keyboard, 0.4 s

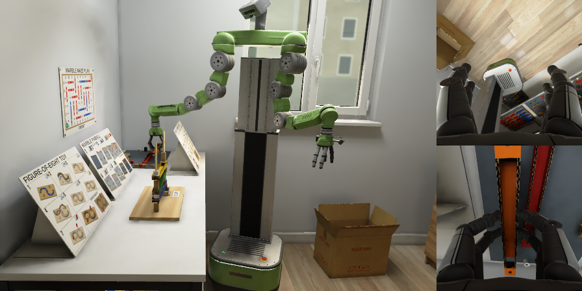R -398 513 2119, 5 100 0, -99 5 -9, 24, tips 18 -19 146, 18 20 146, -18 20 146, -18 -20 146. L 555 429 1585, 0 100 0, -63 0 -78, 126, tips 18 74 147, 18 -74 147, -18 -74 147, -18 74 147. Base. Camera 1350, 1 22 98, 100 -4 0

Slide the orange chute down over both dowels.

R> a11 r37 s71 q15 x15
